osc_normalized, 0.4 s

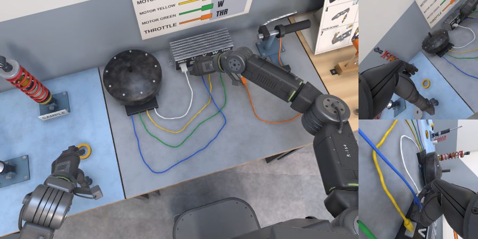R 690 -72 823, 58 2 -82, -1 100 2, 4, tips 15 27 90, 16 49 92, 5 38 53, -8 36 47, -19 35 43. L 392 347 1003, 0 0 -100, -100 0 0, 81, tips 13 10 103, 18 -89 104, 3 -90 105, -11 -90 102, -24 -88 86. Base. Camera 215 116 1678, 33 -7 -94, -28 -96 -3

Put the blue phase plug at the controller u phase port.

[0.071, 0.024, -0.081, 0.005, -0.006, 0.002, 1.00, -0.006, -0.025, 0.013, -0.006, 0.019, 0.012, 0.000, 0.000, 0.000, 0.000, 0.000, 0.000, 0.005, 0.000, 0.007, 0.000, 0.000, 0.000, 0.000, 0.000, 0.000, -1.00, 0.000, 0.000, 0.000, 0.000, 0.000, 0.000, 0.000, 0.000, 0.000, 0.000, 0.000, 0.000, 0.000, 0.000, 0.000, 0.000, 0.000, 0.000]
